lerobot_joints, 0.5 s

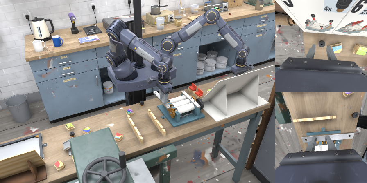R joints -12 42 14 93 -33 60 133, 475 -59 155, 0 -1 -100, -100 -1 0, 37. L joints 45 37 -1 81 -18 49 -36, 397 566 64, 0 0 -100, 0 -100 0, 38. Torso joints 585. Base. Camera 1437 -579 964, -77 29 -57, 38 92 -5
{"right_j1.pos": -12.0, "right_j2.pos": 41.6, "right_j3.pos": 14.2, "right_j4.pos": 93.1, "right_j5.pos": -32.9, "right_j6.pos": 59.5, "right_j7.pos": 133.2, "right_grip.pos": 34, "left_j1.pos": 44.9, "left_j2.pos": 36.5, "left_j3.pos": -0.8, "left_j4.pos": 81.1, "left_j5.pos": -17.9, "left_j6.pos": 49.3, "left_j7.pos": -35.5, "left_grip.pos": 35, "t1.pos": 584.6, "forward.pos": 0.0, "left.pos": 0.0, "turn_left.pos": 0.0}

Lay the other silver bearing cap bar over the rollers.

{"right_j1.pos": -18.3, "right_j2.pos": 49.7, "right_j3.pos": 13.7, "right_j4.pos": 86.4, "right_j5.pos": -33.1, "right_j6.pos": 59.9, "right_j7.pos": 138.8, "right_grip.pos": 1, "left_j1.pos": 44.9, "left_j2.pos": 36.4, "left_j3.pos": -0.8, "left_j4.pos": 81.2, "left_j5.pos": -17.9, "left_j6.pos": 49.2, "left_j7.pos": -35.5, "left_grip.pos": 35, "t1.pos": 585.2, "forward.pos": 0.2, "left.pos": 0.1, "turn_left.pos": 0.0}
